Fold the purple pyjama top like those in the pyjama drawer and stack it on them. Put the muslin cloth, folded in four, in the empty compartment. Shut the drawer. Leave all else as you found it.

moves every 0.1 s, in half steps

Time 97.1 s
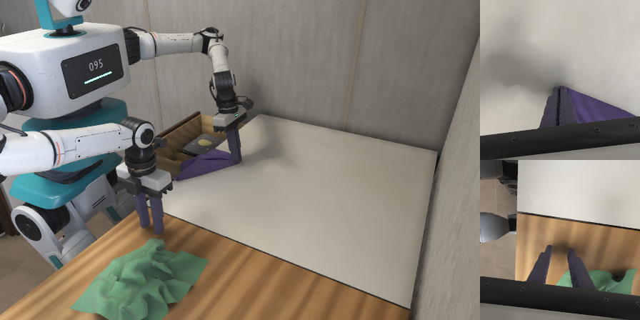C530 R446652424500600500587500451035e403565366 L499652509515599492452500413003e474572587

hold
hold
hold
hold
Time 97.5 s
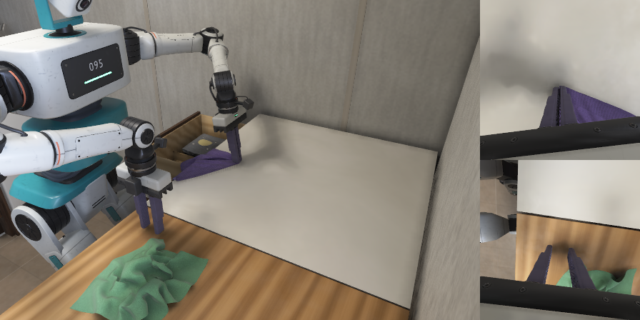C530 R446652424500600500587500451035e403565366 L499652509515599492452500413003e474572587

hold
hold
R503482508500510500500
R506462519500522500503
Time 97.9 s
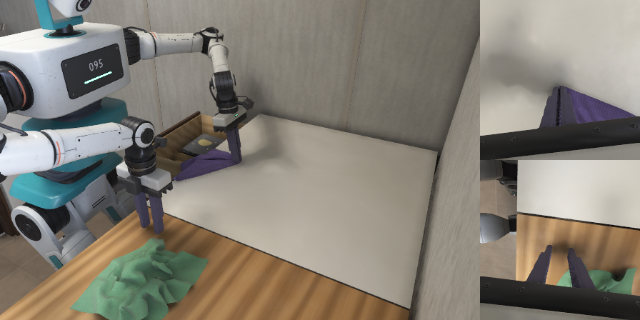C530 R447650425500600500586500449035e404565366 L499652509515599492452500413003e474572587

R506446529500536500500
R507440537500546502504e526464519
R511454544500548502500
R510474548500548500500
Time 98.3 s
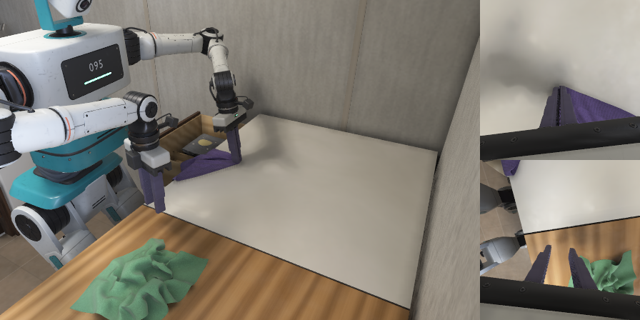C530 R448639433500600500566500425039e409558370 L499652509515599492452500413003e474572587

R510488552500550500500
R509492554500550500500
R507496555500550500500
R507496555500550500503
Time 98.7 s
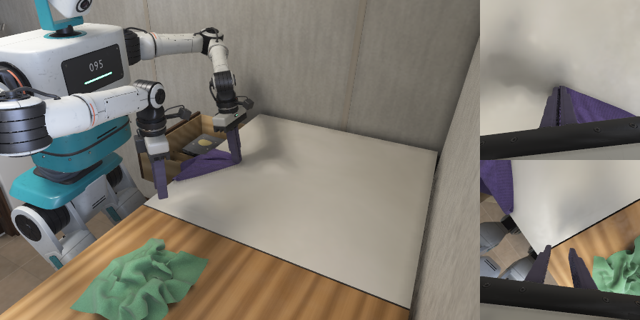C530 R450637444500600499534500406039e418557378 L499652509515599492452500413003e474572587

R507496557500550500500
R508496560500550500504
R508498560500550498500
R508498560502550498500
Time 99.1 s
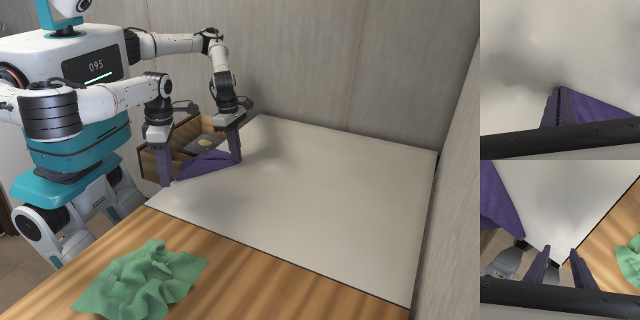C530 R452636457500600499497499400043e427556388 L499652509515599492452500413003e474572587

R508498560502550500500
R509502558500550500503
R511508558500550500500
R511514558500550500500e526502552
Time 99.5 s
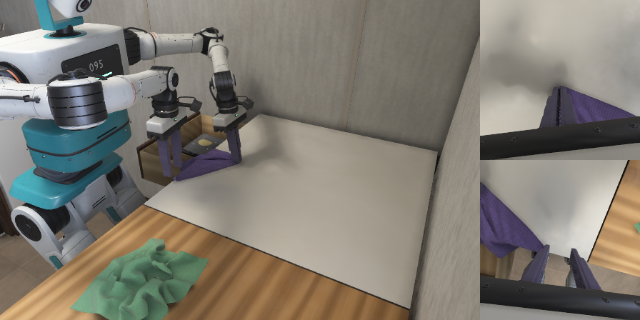C530 R454636470499600500460499408046e433556399 L499652509515599492452500413003e474572587

R511524556500550498500e523502553
R511530554500548498500
R510526546500538500500
R508520533502528500503
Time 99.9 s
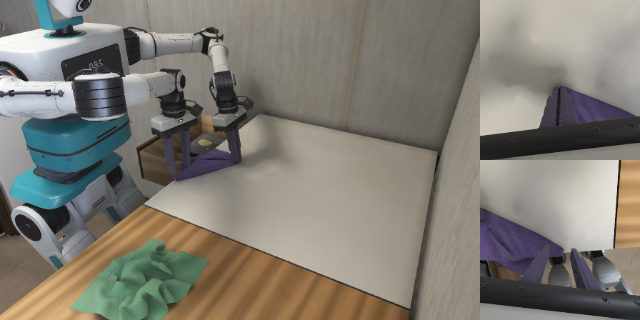C530 R456642481499600499431499427046e438558411 L499652509515599492452500413003e474572587

R504512517
R501504504500504498500
hold
hold
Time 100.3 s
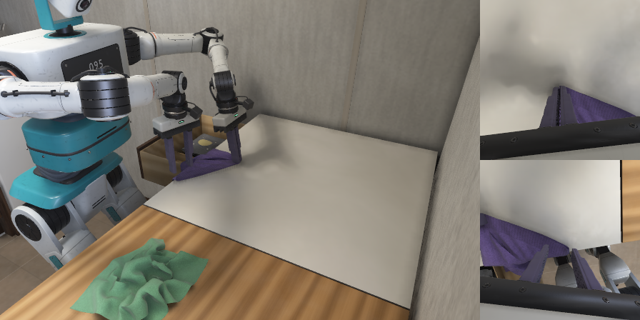C530 R456643483500600500427500432049e438559413 L499652509515599492452500413003e474572587

hold
hold
hold
hold
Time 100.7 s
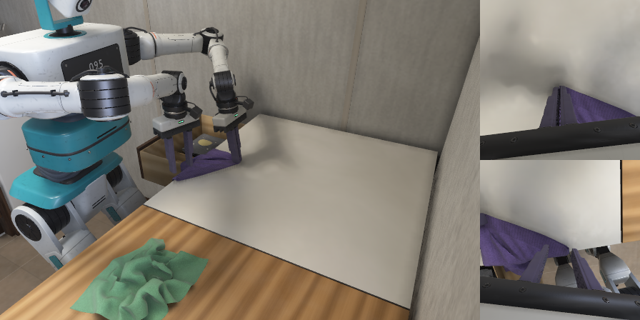C530 R456643483500600500427500432049e438559413 L499652509515599492452500413003e474572587

hold
hold
hold
hold
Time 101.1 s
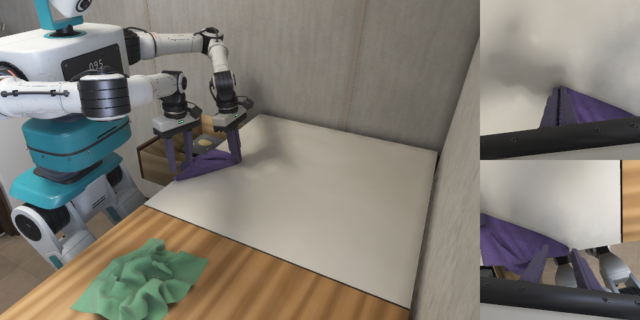C530 R456643483500600500427500432049e438559413 L499652509515599492452500413003e474572587

hold
hold
hold
hold
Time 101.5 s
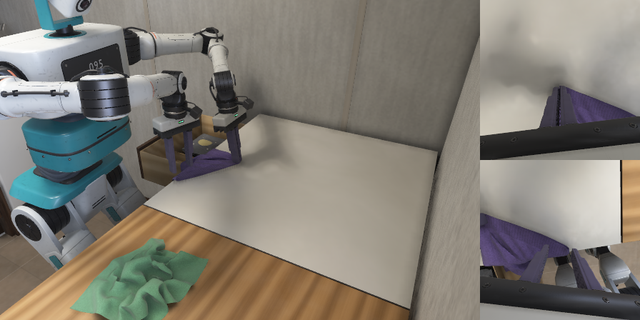C530 R456643483500600500427500432049e438559413 L499652509515599492452500413003e474572587

hold
hold
hold
R498506500
